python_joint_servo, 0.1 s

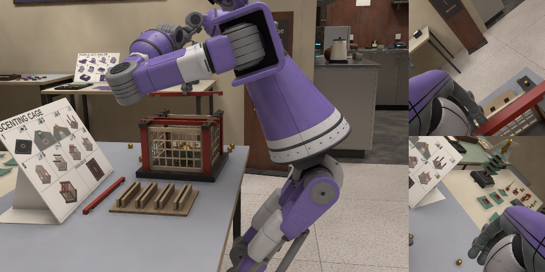R joints 94 102 -56 119 104 -62 -7, 396 -380 323, 0 0 -100, 91 42 0, 24, tips 15 27 124, 23 66 125, 7 66 125, -10 40 66. L joints 97 7 -69 119 74 -79 13, 290 -160 272, 0 0 -100, 7 100 0, 9, tips 15 -34 125, 24 -58 125, 6 -58 126, -10 -41 61. Torso joints 434. Base. Camera -24 1235 481, 17 -95 -25, -99 -17 -2
right.servo_j([1.645, 1.787, -0.984, 2.080, 1.823, -1.081, -0.122])
right.gripper.move(0.024)
right.move_thumb(0.015, 0.027, 0.124)
right.move_index(0.023, 0.066, 0.125)
right.move_middle(0.007, 0.066, 0.125)
right.move_ring(-0.010, 0.040, 0.066)
left.servo_j([1.699, 0.115, -1.203, 2.082, 1.294, -1.376, 0.219])
left.gripper.move(0.009)
left.move_thumb(0.015, -0.034, 0.125)
left.move_index(0.024, -0.058, 0.125)
left.move_middle(0.006, -0.058, 0.126)
left.move_ring(-0.010, -0.041, 0.061)
torso.move(0.434)
base.move(0.000, 0.000, 0.000)

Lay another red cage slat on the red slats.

right.servo_j([1.646, 1.787, -0.983, 2.080, 1.823, -1.081, -0.121])
right.move_ring(-0.010, 0.040, 0.065)
left.servo_j([1.690, 0.119, -1.210, 2.085, 1.285, -1.370, 0.216])
left.gripper.move(0.000)
left.move_thumb(0.015, -0.040, 0.124)
left.move_index(0.024, -0.055, 0.124)
left.move_middle(0.006, -0.054, 0.125)
